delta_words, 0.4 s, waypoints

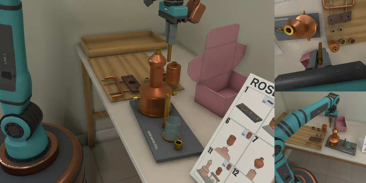R 119 289 872, 0 100 0, -39 0 92, 13. Camera 531, 1 49 87, 100 -2 0

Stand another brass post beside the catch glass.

R right 37 up 18 near 110 ccw 3 close 13
